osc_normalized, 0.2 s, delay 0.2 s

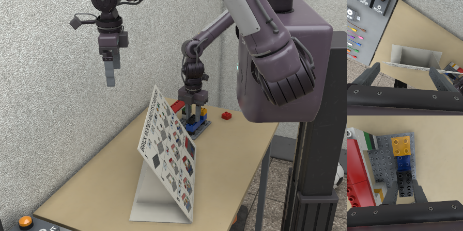R 249 -421 74, 0 0 -100, -87 49 0, 31. L 483 -11 446, 0 0 -100, 0 -100 0, 110. Base. Camera 305 1059 902, 1 -87 -48, -100 -1 -1

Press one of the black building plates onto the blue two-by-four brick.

[-0.003, 0.001, -0.015, 0.000, 0.000, 0.000, 1.00, 0.000, 0.000, 0.000, 0.000, 0.000, 0.000, -1.00, 0.000, 0.000, 0.000]
